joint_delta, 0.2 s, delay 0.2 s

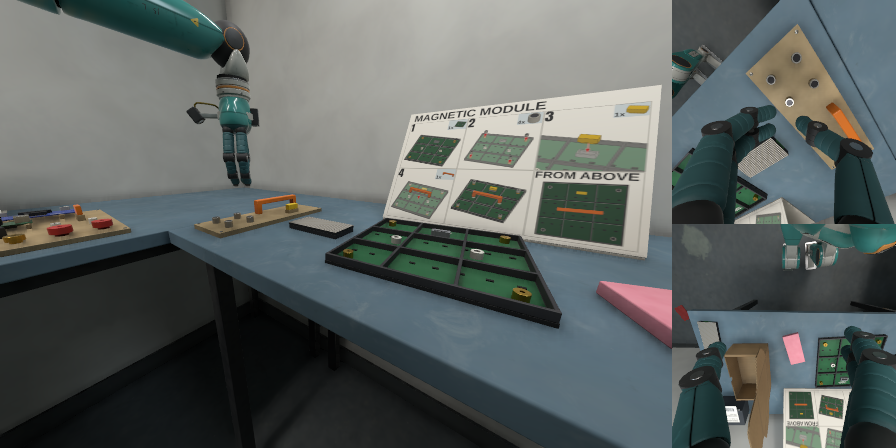R joints 143 77 -62 129 137 -101 3, 290 -150 1085, 0 0 -100, 0 100 0, 126, tips 0 -75 146, 12 74 147, -12 74 147. L joints 130 104 -104 97 -75 85 61, 470 473 909, 0 0 -100, 72 70 0, 21, tips 0 22 145, 12 -16 146, -12 -16 146. Torso joints 372. Base. Head 33 16. Camera 172 50 942, 81 52 -27, 54 -84 0

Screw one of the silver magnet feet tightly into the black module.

L478499493507495469501499t500498500i500498500m500498500 B500500500 E499500
